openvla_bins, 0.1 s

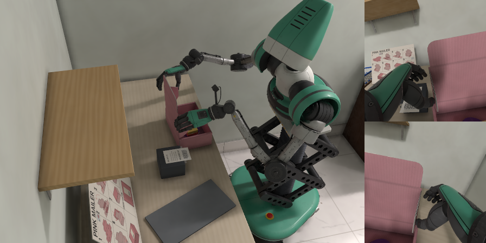R -71 -156 1802, -25 96 13, -93 -20 -32, 61, tips 15 9 124, 21 85 125, 4 85 125, -13 85 121, -27 87 110. L 7 6 1624, -52 39 76, 81 -5 59, 61, tips 14 -9 124, 21 -85 125, 4 -84 125, -13 -85 121, -27 -88 109. Base. Camera 1285, 0 -74 -67

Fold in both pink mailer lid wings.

129 131 127 119 124 117 156 127 131 128 128 127 128 128 127 128 128 127 128 128 127 128 127 127 131 139 135 136 156 127 125 128 128 128 128 127 129 128 128 130 128 128 130 128 128 128 128
